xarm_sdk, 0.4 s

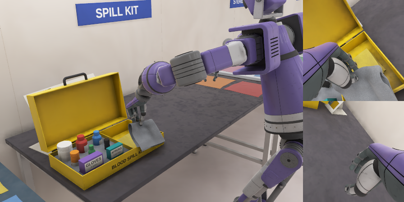R 457 -234 173, 0 0 -100, 83 56 0, 36, tips 15 21 124, 24 72 125, 6 72 125, -10 40 66. L 422 394 127, -12 -1 -99, -99 1 12, 0, tips 15 -43 122, 24 -59 125, 6 -58 125, -10 -43 56. Base. Camera -400 1190 649, 64 -68 -35, -74 -67 -4
right.set_servo_cartesian([457.0, -234.1, 172.9, 179.9, 0.1, 124.3])
right.set_gripper_position(317)
right.move_thumb(15.0, 21.4, 124.1)
right.move_index(23.5, 72.1, 125.2)
right.move_middle(6.4, 72.3, 125.3)
right.move_ring(-10.0, 40.3, 65.8)
left.set_servo_cartesian([421.5, 394.2, 126.6, 172.9, -0.4, -90.3])
left.set_gripper_position(2)
left.move_thumb(14.6, -43.1, 122.2)
left.move_index(24.0, -59.1, 125.3)
left.move_middle(6.1, -57.7, 124.7)
left.move_ring(-9.9, -42.6, 55.8)
base.move(0.0, 0.0, 0.0)

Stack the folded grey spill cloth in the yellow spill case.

right.set_servo_cartesian([456.9, -234.1, 172.8, 179.8, 0.0, 124.3])
right.set_gripper_position(314)
right.move_thumb(15.1, 21.2, 124.2)
right.move_ring(-10.0, 40.3, 65.9)
left.set_servo_cartesian([457.2, 394.6, 106.2, 168.3, -0.1, -90.3])
left.set_gripper_position(4)
left.move_thumb(18.7, -65.7, 111.1)
left.move_index(21.2, -44.3, 119.4)
left.move_middle(5.3, -45.4, 118.7)
left.move_ring(-9.9, -42.7, 55.7)
base.move(0.0, -0.1, 0.0)
